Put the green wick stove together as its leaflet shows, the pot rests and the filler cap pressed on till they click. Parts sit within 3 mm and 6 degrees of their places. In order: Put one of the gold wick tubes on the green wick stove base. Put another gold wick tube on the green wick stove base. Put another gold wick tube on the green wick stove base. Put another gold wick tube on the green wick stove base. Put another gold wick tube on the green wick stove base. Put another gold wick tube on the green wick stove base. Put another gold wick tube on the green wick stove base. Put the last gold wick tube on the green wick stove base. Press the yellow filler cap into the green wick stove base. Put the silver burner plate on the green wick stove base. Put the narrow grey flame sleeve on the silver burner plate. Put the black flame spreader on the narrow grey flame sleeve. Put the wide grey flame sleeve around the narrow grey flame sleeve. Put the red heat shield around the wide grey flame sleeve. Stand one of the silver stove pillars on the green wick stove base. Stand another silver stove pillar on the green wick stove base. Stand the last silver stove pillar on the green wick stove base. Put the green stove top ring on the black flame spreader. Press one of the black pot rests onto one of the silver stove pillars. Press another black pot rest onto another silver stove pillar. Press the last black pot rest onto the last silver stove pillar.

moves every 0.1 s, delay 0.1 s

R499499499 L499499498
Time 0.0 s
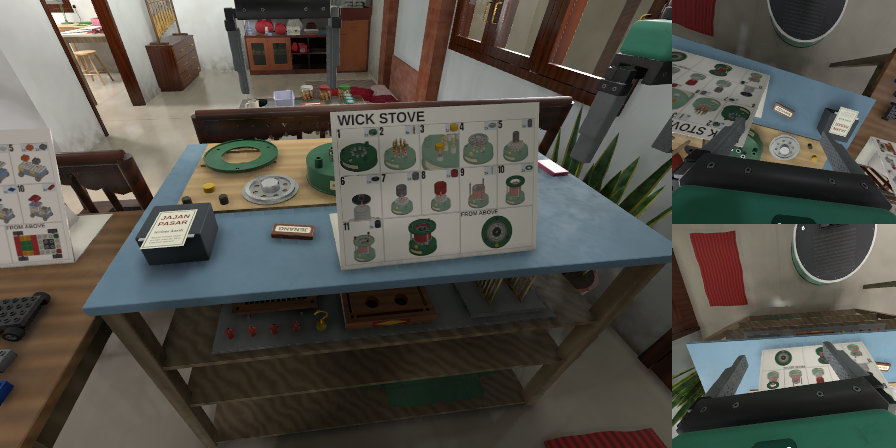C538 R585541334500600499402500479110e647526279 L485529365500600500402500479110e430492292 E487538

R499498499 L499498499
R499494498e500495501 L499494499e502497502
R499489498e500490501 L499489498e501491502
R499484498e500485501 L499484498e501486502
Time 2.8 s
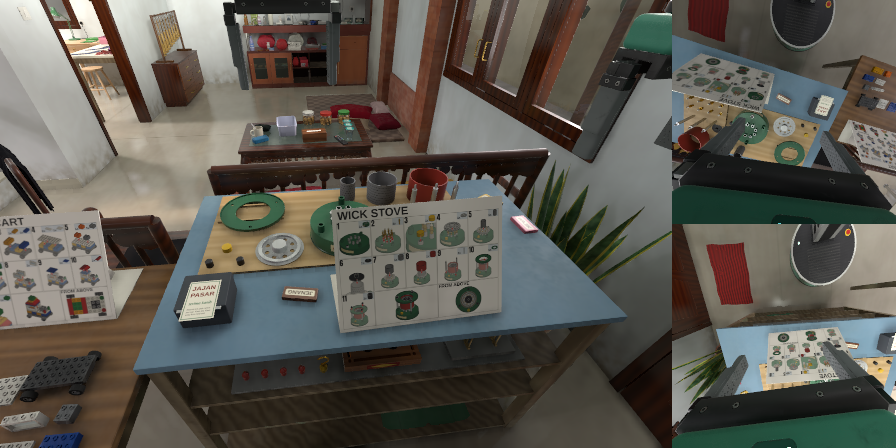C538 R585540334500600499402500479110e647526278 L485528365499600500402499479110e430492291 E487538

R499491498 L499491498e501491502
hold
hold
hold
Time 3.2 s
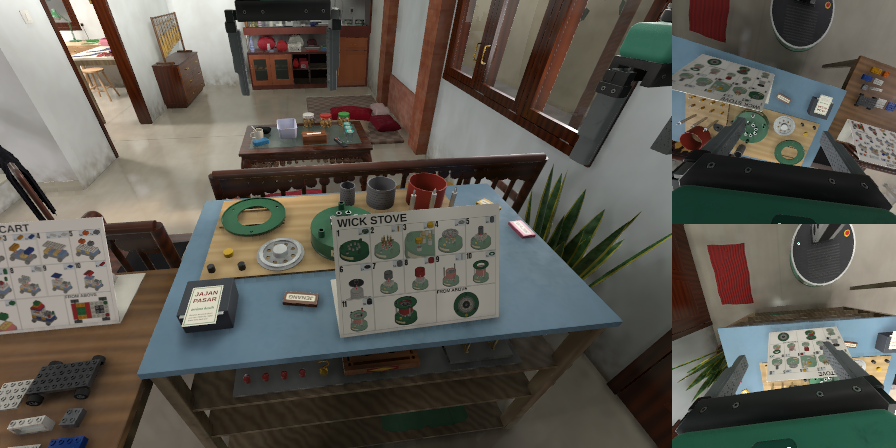C538 R585541333500600499402500479110e647527278 L485529365499600500402499479110e429492291 E487538

hold
hold
B502498499
B506492496
B511484491
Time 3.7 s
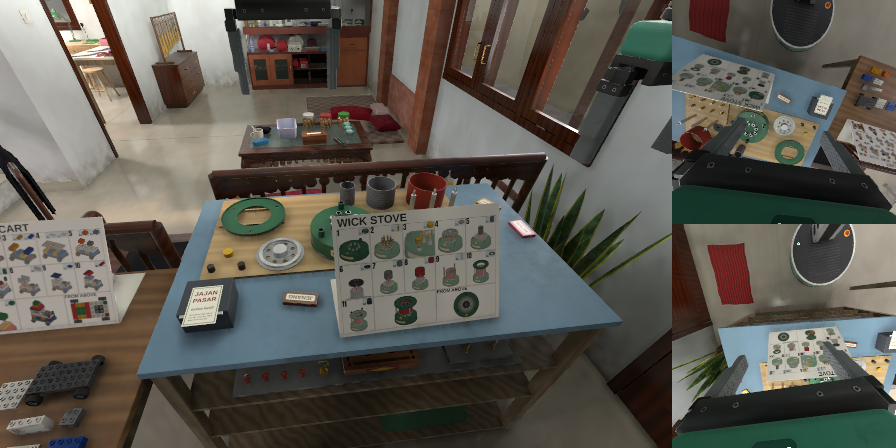C538 R585541334500600499402500479110e649527279 L485529365500600500402500479110e431492293 E487538

B517475486
B523467482
B528461479
B531455476
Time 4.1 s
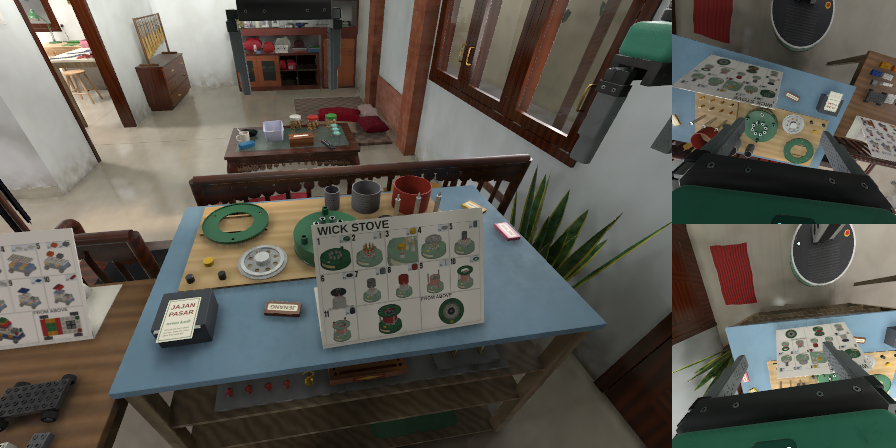C538 R586541334500600499402500479110e648527279 L485529365500600500402500479110e430492292 E487538

B534450473
L499498497 B537447471
B538445470
B538443469
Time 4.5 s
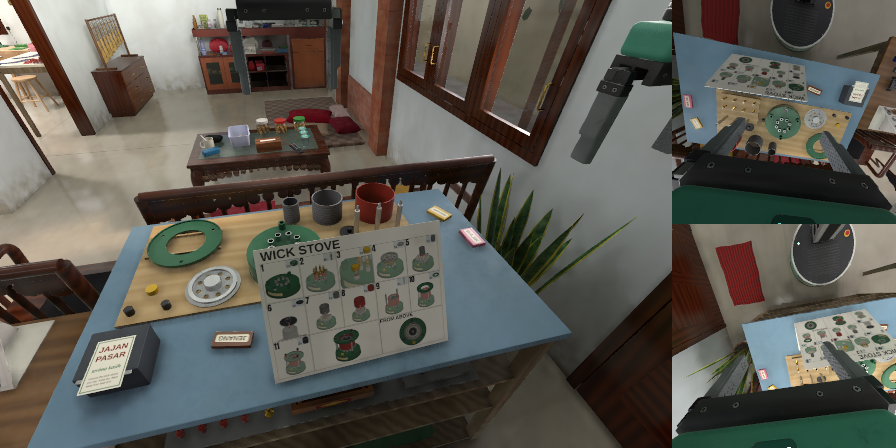C538 R586541334500600499402500479110e651527279 L485529365500600500402499479110e433492295 E487538

B538444469
B538446471
B536449472
B533453474
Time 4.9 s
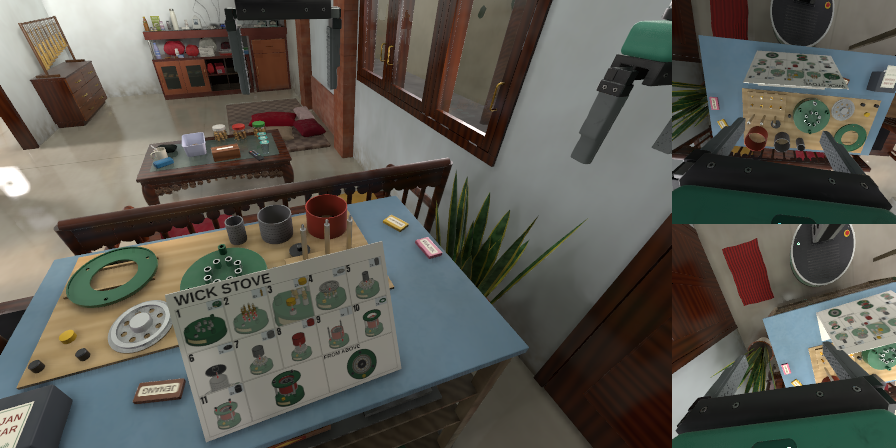C538 R585541333500600499402500479110e650526279 L485529364499600500402499479110e432492294 E487538

B529458477
B525464481
B520472485
B514480489
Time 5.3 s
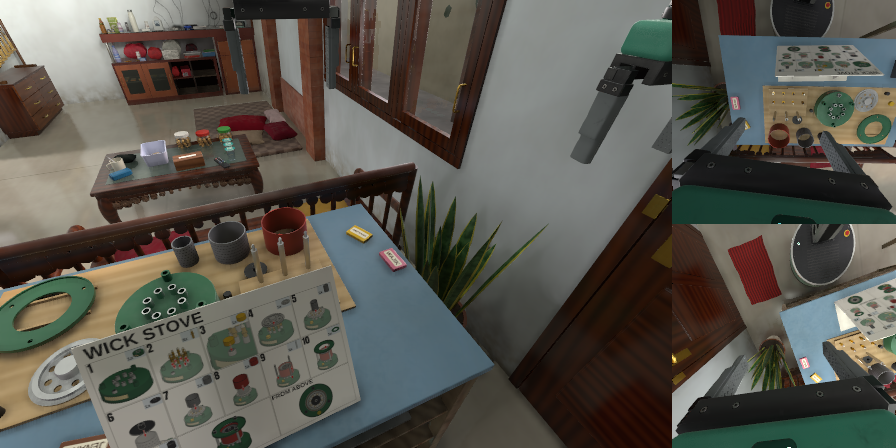C538 R585541333500600499402500479110e648526278 L485529364499600500402499479110e429491292 E487538

B508488493
hold
hold
hold
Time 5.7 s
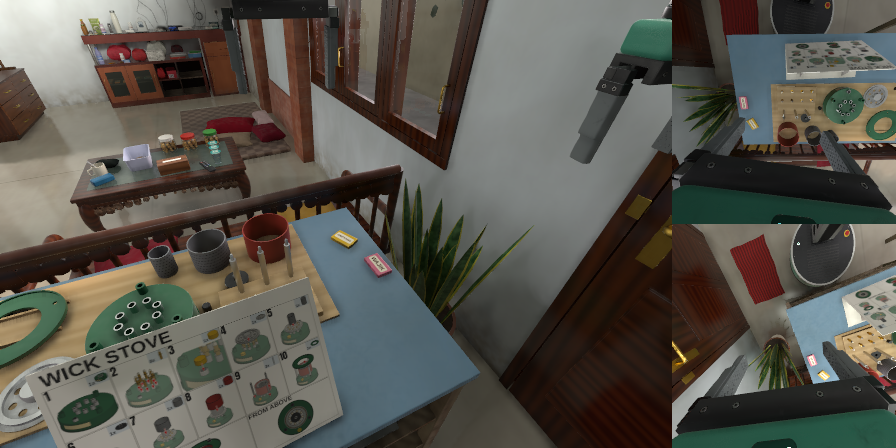C538 R585541333500600499402500479110e647526278 L484529364499600500402499479110e428491290 E487538

hold
hold
hold
hold
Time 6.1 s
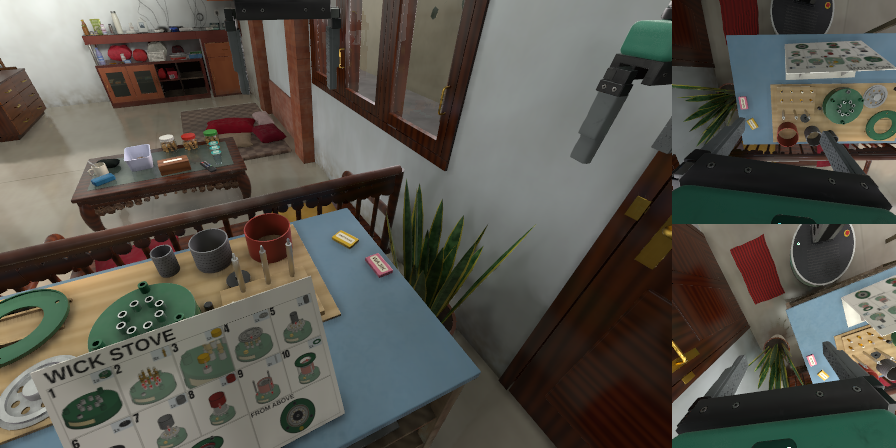C538 R585541334500600499402500479110e647527278 L485529365499600500402499479110e429492291 E487538

hold
hold
hold
E504503
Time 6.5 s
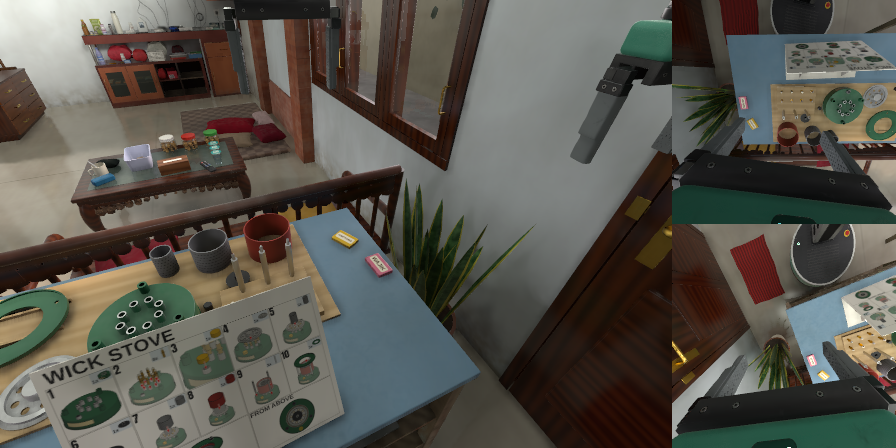C538 R585541333500600499402500479110e647526278 L485529364500600500402500479110e429492291 E487538

E520514
E541529
E553537
E545531
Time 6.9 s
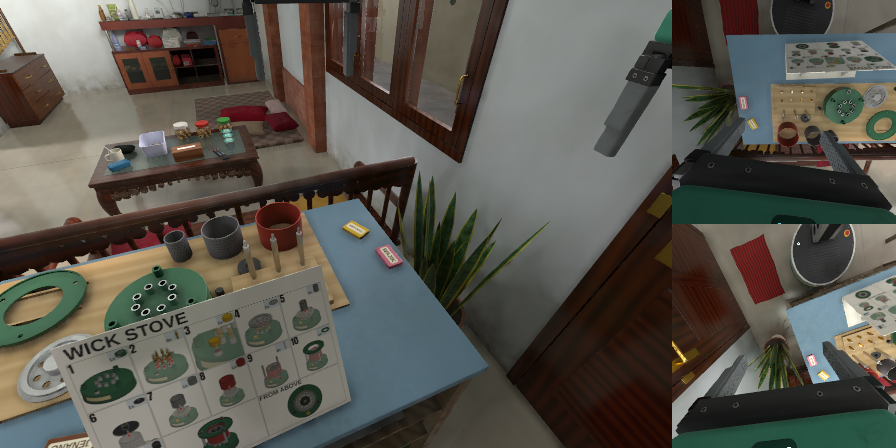C542 R595540325500600499401500489110e651525264 L499528366499600500401499489110e436490299 E493542

hold
hold
hold
hold
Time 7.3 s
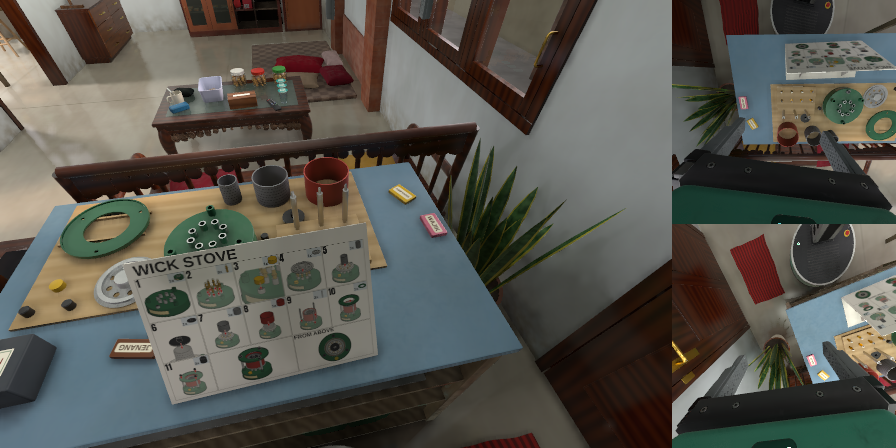C547 R606538313500600499400500501110e655523246 L515526366499600500400499501110e445489307 E500547

hold
hold
L495507499500500500460
L492516500500499500460
L488528502500499500460
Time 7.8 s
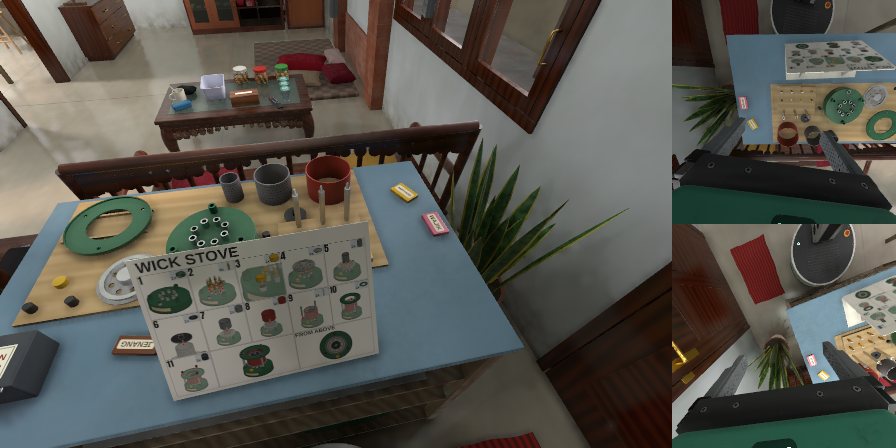C547 R607538313500600499400500501110e654523246 L514529366499600500400499501078e443489308 E500547

L484537504500498500460e483508508
L481545504500498500471e480509508
L480549504501498499500e478511510
L479551504500498499500e479514511
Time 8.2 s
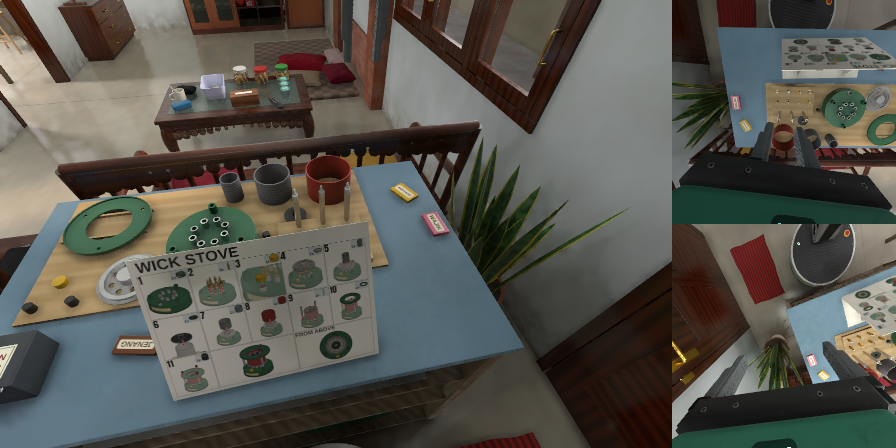C547 R607538313500600499400500501110e655523245 L508546368499600500400499499031e433493311 E500547

L478551504500497500500e482516511
L479551504e484517511
L480551505500498500500e485518512
L479551505500497500500e487519512
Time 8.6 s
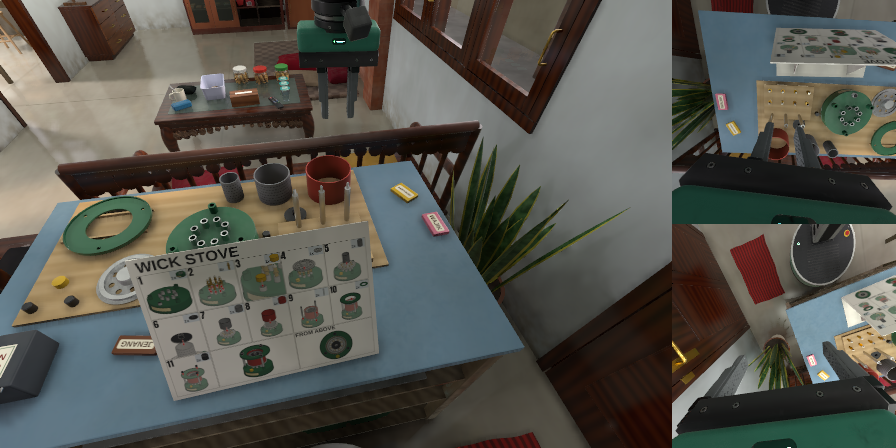C547 R607538313500600499400500501110e655523245 L500568371499600500400499496031e426499316 E500547

L479552505e488520511
L479552504501498500500e484527514
L479551504501497500500e482533516
L479551505e485531514
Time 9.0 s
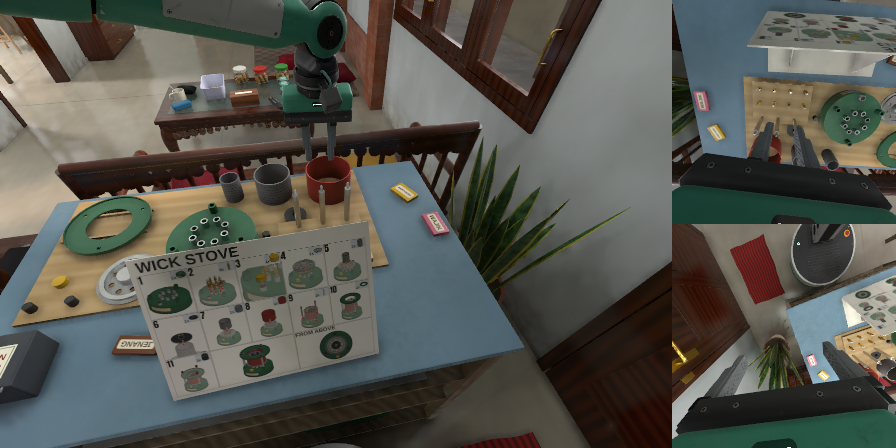C547 R607538313500600499400500501110e655524245 L491591374499600500400499492031e418510321 E500547

L479551505500498499500
L479551504500497499500e485536513
L479552504e486538512
L479552505501498500500e488540511
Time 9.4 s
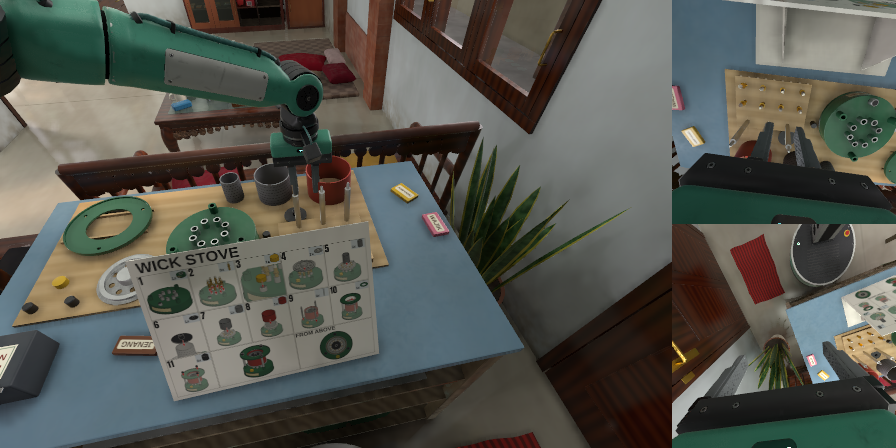C547 R607538313500600499400500501110e655524245 L483614376500600500401500488031e412524326 E500547

L479550505501497500500e487541509
L480548504
L482544504501498500500e492534505
L486535503e493533504
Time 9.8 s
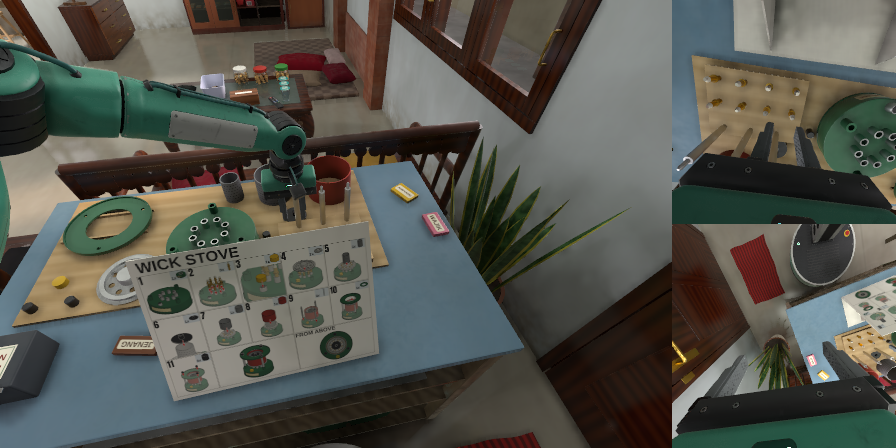C547 R607538313500600499400500501110e655524245 L475636379500600501401500485031e407540329 E500547

L490525502500499500500e494527502
L493514501500499500500e498514501
L495507500
L498502499
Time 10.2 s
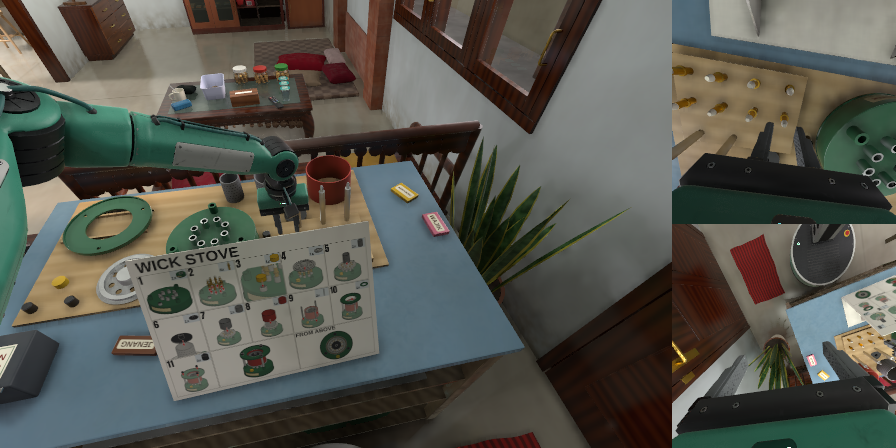C547 R607538313500600499400500501110e655524245 L471646380500600501401500483031e406547330 E500547

hold
L499499499
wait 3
L499498498
hold
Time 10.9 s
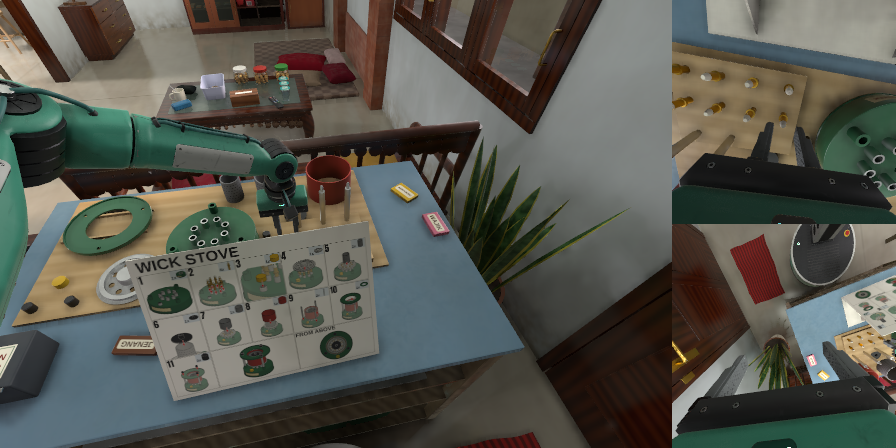C547 R607538313500600499400500501110e655524245 L471646380500600501401500483031e405547330 E500547

hold
hold
L499506500
L499514501
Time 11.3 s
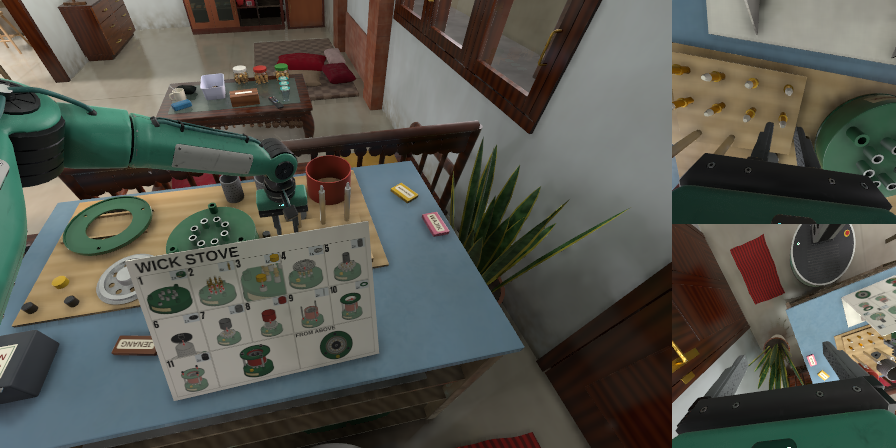C547 R607538313500600499400500501110e655524245 L471647380500600501401500483031e405547330 E500547

L499520500
L499522499
L499516499
L499509499
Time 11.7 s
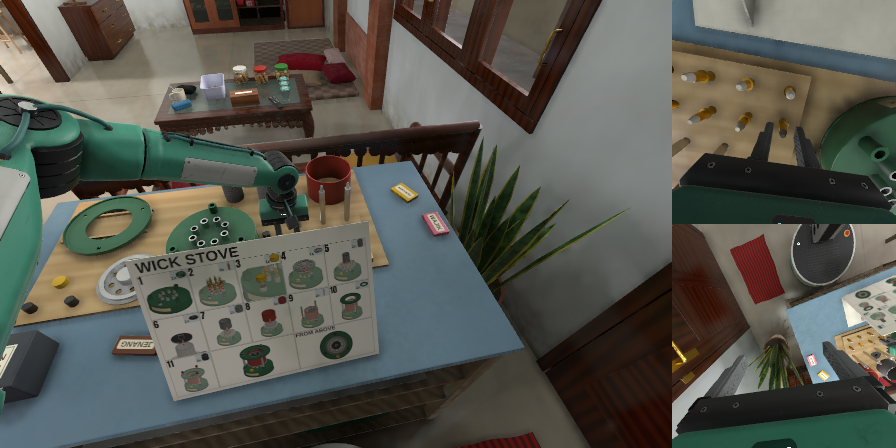C547 R607538313500600499400500501110e655524245 L471656381500600501401500483031e407553331 E500547

L499503499
hold
hold
L499499499500500500470
hold
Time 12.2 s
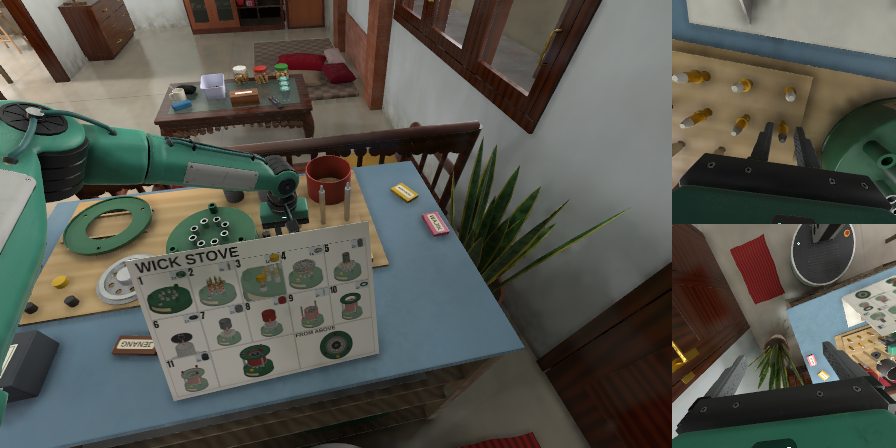C547 R607538313500600499400500501110e655524245 L471656381500600501401500483031e407554331 E500547

hold
hold
hold
L499494499
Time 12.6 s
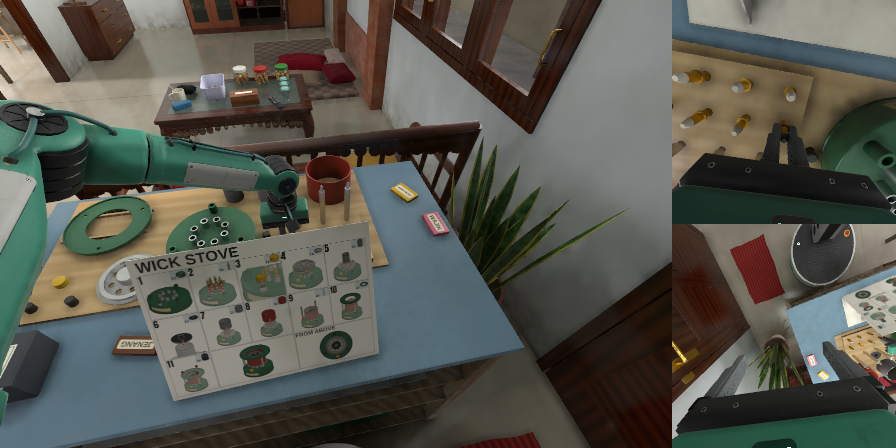C547 R607538313500600499400500501110e655524245 L471656381500600501401500483011e407554331 E500547

L499489499e502491500
L499484499e500489499
L497480499e496491498
L490475499e491488496
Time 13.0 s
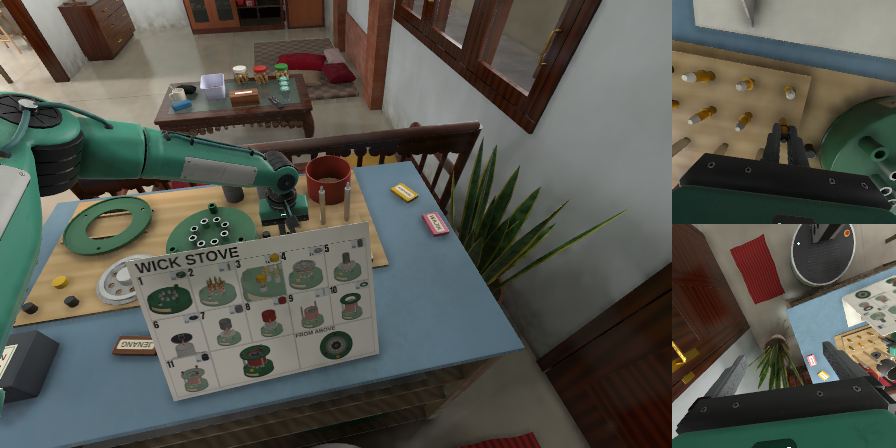C547 R607538313500600499400500501110e655524245 L471651381500600501401500483011e406549330 E500547

L481472500e483484492
L467472501e473485487
L456471501e468486484
L450474501e466487481
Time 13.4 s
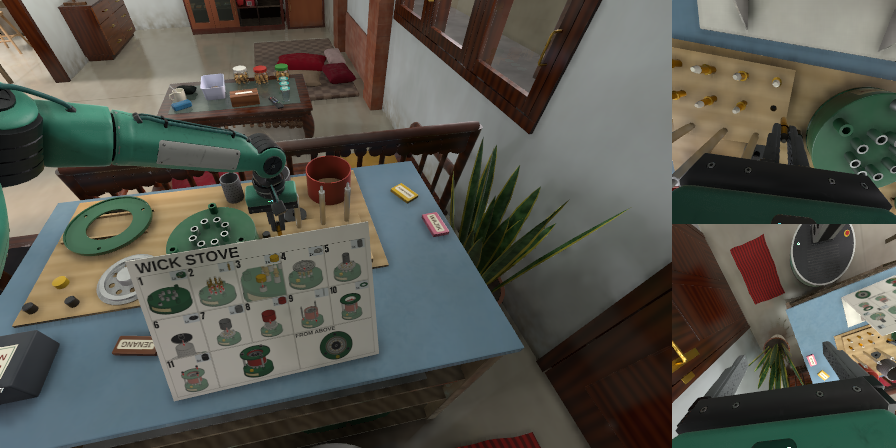C547 R607538313500600499400500501110e655524245 L460640381500600501401500483011e395543325 E500547

L448477501e467490480
L446479502e468493479
L446481502e469495478
L445485501
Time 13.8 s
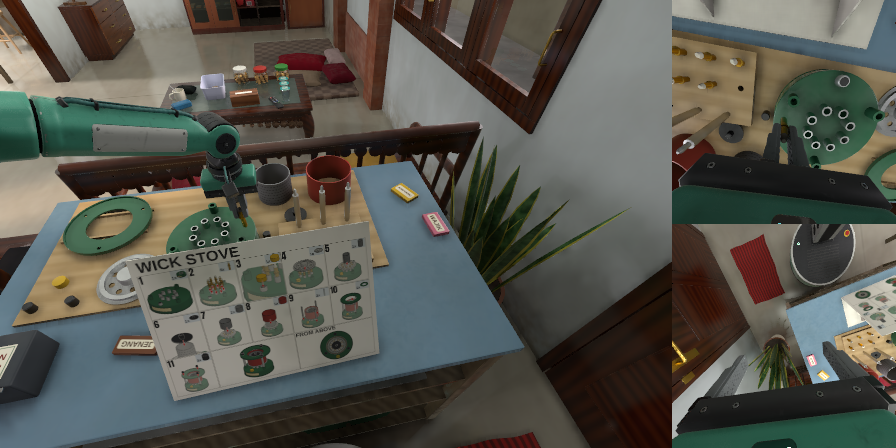C547 R607538313500600499400500501110e655524245 L438630383500600501401500483011e380538316 E500547

L445488501e470509478
L449493501e474514481
L456499501e482511486
L470507500e491507493
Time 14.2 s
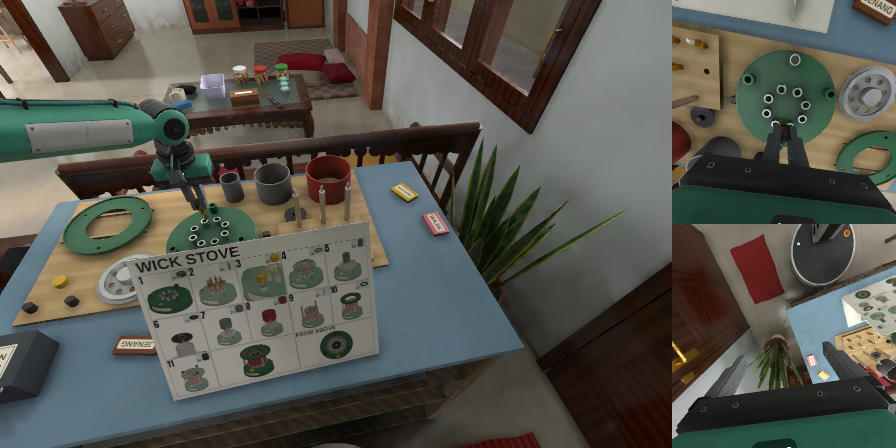C547 R607538313500600499400500501110e656524245 L414627384500600501401500483011e369542307 E500547

L484513500e497507498
L494511500e501506502
L498507499e502504503
L500503499
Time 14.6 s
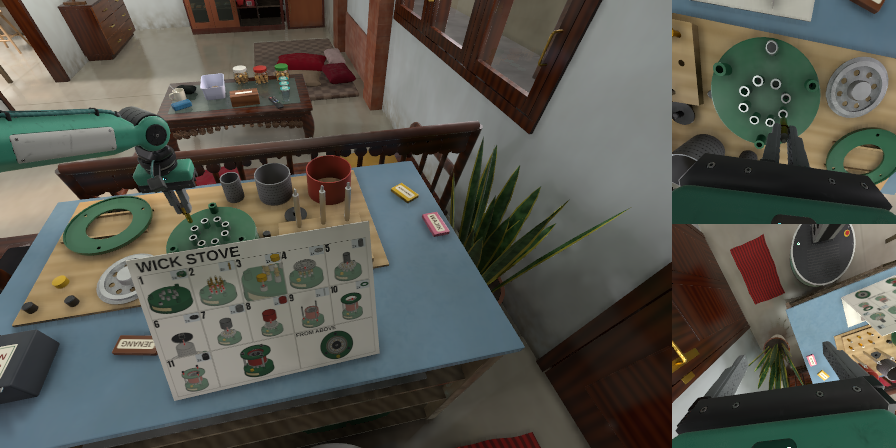C547 R607538313500600499400500501110e655523245 L409631384500600501401500483011e368544306 E500547

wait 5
L500499499
hold
hold
L501505498
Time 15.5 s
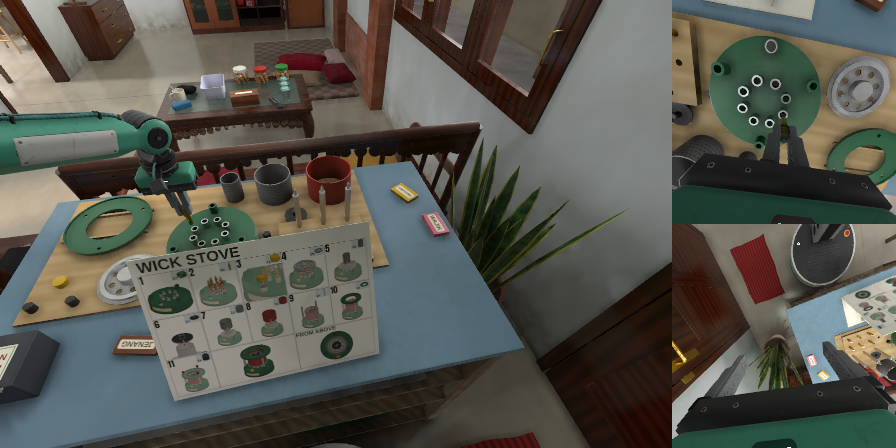C547 R607538313500600499400500501110e655524245 L410632384500600501401500483011e368545307 E500547

L501511498
L500511498
L499509499
L500510499
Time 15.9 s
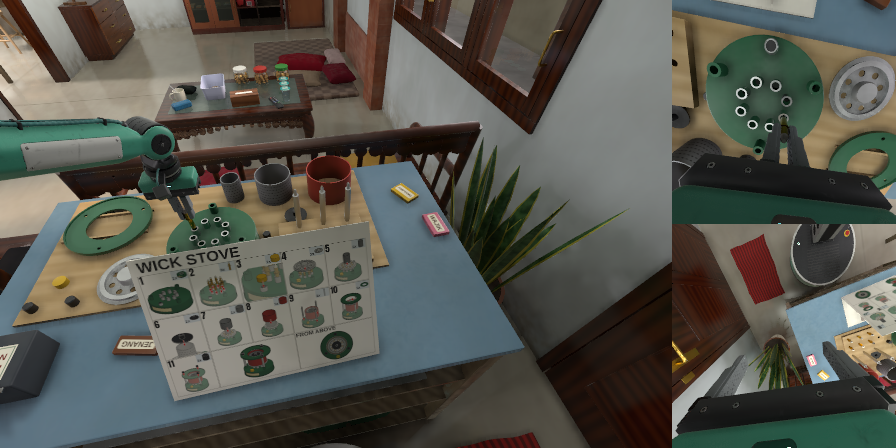C547 R607538313500600499400500501110e655524245 L410636384500600501401500483011e368547307 E500547

L500511499
L500510499
L500509498
hold
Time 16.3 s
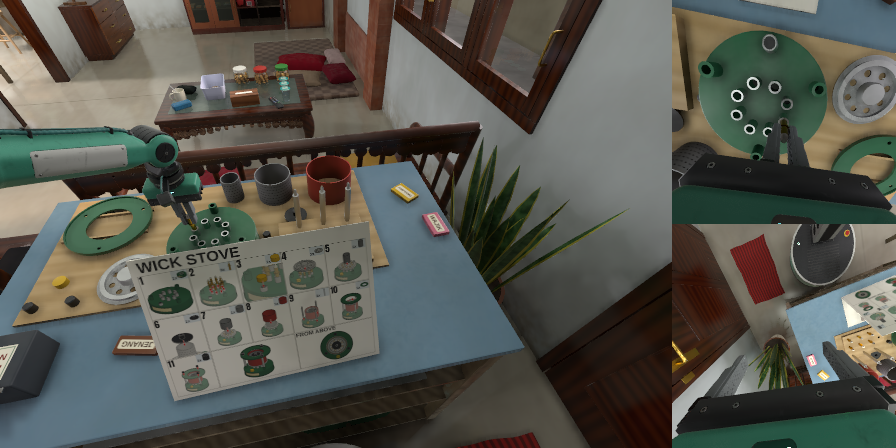C547 R607538313500600499400500501110e655524245 L410641384500600501401500483011e369549308 E500547

L499501499
hold
hold
L499500499501500500510
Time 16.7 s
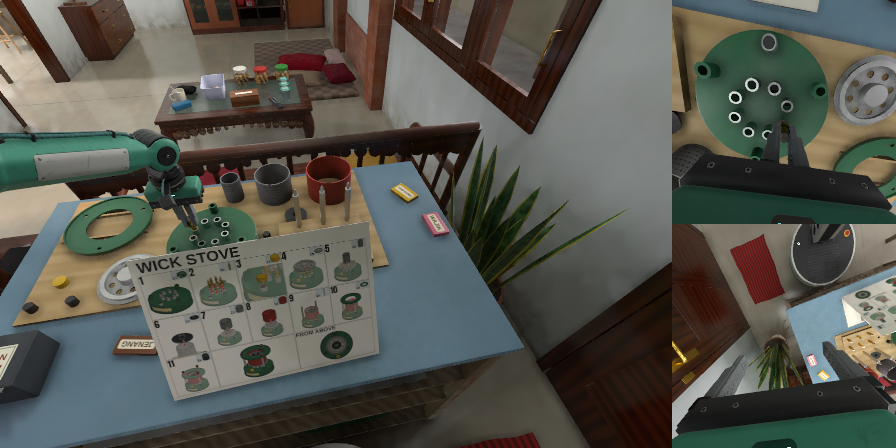C547 R607538313500600499400500501110e655524246 L410642384500600501401500483011e369550308 E500547

L499500499501500500509
hold
hold
L500497499
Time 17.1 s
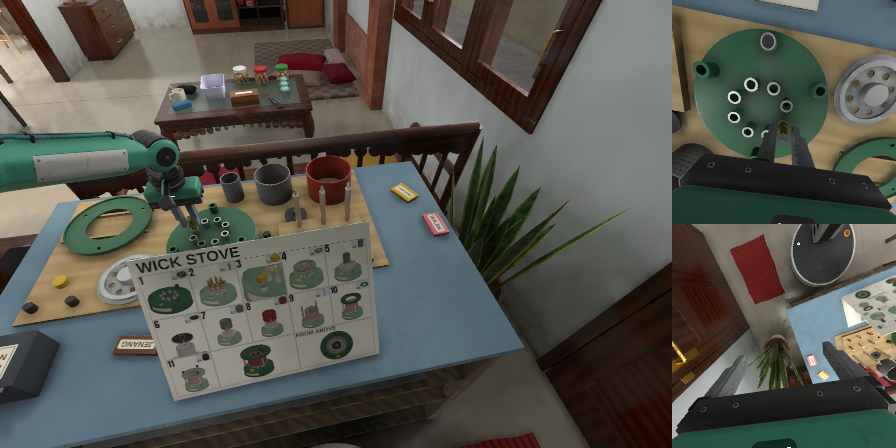C547 R607538313500600499400500501110e655524245 L410642384500600501401500483020e369550308 E500547

L500493499
L500488499e502493501
L500481499
L501477499500499500500
